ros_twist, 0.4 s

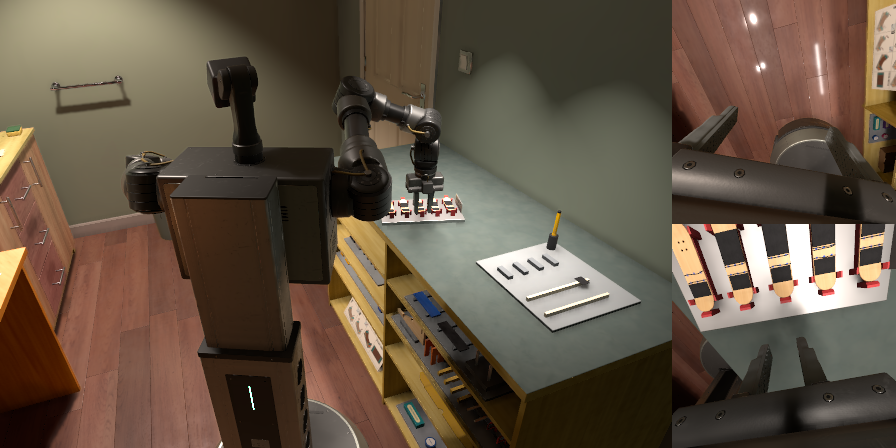R 469 -415 923, 1 0 -100, 19 -98 0, 32. L 550 313 734, 0 0 -100, 0 -100 0, 110. Camera -863 -307 1650, 85 11 -51, 11 -99 -4

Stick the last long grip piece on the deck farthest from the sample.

right_twist: {linear: {x: -0.151, y: -0.214, z: 0.003}, angular: {x: 0.01, y: 0.01, z: 0.13}}
right_gripper: {position: 0.032}
left_twist: {linear: {x: 0.000, y: 0.000, z: 0.000}, angular: {x: 0.00, y: 0.00, z: 0.00}}
left_gripper: {position: 0.110}
